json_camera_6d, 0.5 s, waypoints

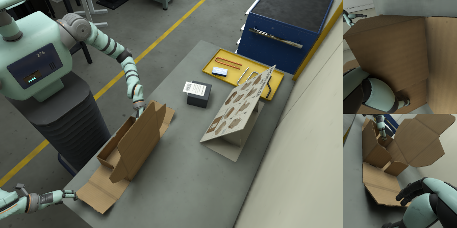R -405 333 841, 20 50 84, 92 -38 0, 45, tips 13 11 105, 18 68 105, 3 68 105. L -101 78 1057, 73 65 21, 49 -71 51, 0, tips 12 -34 104, 17 -43 105, 6 -44 104. Base. Camera 1773, 1 -58 -81
{"right": {"position": [-0.405, 0.333, 0.841], "rotation": [-0.322, -0.777, 0.541, 0.925, -0.380, 0.004], "gripper": 0.045, "thumb": [0.013, 0.011, 0.105], "index": [0.018, 0.068, 0.105], "middle": [0.003, 0.068, 0.105]}, "left": {"position": [-0.101, 0.078, 1.057], "rotation": [-0.480, 0.269, 0.835, 0.488, -0.709, 0.509], "gripper": 0.000, "thumb": [0.012, -0.034, 0.104], "index": [0.017, -0.043, 0.105], "middle": [0.006, -0.044, 0.104]}, "base": [0.000, 0.000, 0.000]}

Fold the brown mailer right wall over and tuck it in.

{"right": {"position": [-0.405, 0.355, 0.838], "rotation": [-0.274, -0.789, 0.550, 0.937, -0.349, -0.033], "gripper": 0.045, "thumb": [0.013, 0.010, 0.105], "index": [0.018, 0.068, 0.105], "middle": [0.004, 0.069, 0.105]}, "left": {"position": [-0.101, 0.080, 1.062], "rotation": [-0.458, 0.284, 0.843, 0.488, -0.712, 0.505], "gripper": 0.000, "thumb": [0.018, -0.065, 0.087], "index": [0.016, -0.024, 0.094], "middle": [0.004, -0.035, 0.099]}, "base": [0.000, 0.000, 0.000]}
